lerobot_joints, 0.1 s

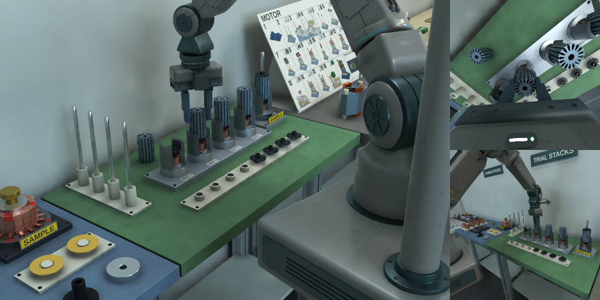R joints 20 42 28 97 -25 48 40, 601 0 900, 0 0 -100, -36 -93 0, 39. Torso joints 520. Camera -407 765 1407, 69 -58 -43, -65 -76 -1
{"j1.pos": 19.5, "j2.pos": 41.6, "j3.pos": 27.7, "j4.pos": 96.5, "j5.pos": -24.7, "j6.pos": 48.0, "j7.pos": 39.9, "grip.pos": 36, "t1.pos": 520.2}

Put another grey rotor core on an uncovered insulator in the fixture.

{"j1.pos": 19.6, "j2.pos": 41.5, "j3.pos": 27.8, "j4.pos": 96.5, "j5.pos": -24.7, "j6.pos": 48.0, "j7.pos": 39.8, "grip.pos": 1, "t1.pos": 520.3}
